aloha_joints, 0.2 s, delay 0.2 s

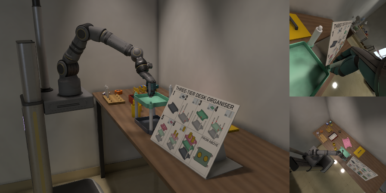R joints 63 32 17 87 132 -39 -115, 372 -453 216, 0 0 -100, 10 -99 0, 11, tips 12 24 105, 18 49 105, 3 47 106. Torso joints 572. Base. Camera -263 -1693 580, 42 87 -26, 90 -44 -2
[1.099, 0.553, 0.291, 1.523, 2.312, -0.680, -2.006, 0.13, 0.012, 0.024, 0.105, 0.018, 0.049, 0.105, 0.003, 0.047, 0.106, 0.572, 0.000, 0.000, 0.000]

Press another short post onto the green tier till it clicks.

[1.104, 0.584, 0.279, 1.506, 2.298, -0.664, -2.000, 0.00, 0.013, 0.034, 0.102, 0.017, 0.043, 0.103, 0.004, 0.043, 0.104, 0.572, 0.000, 0.000, 0.000]
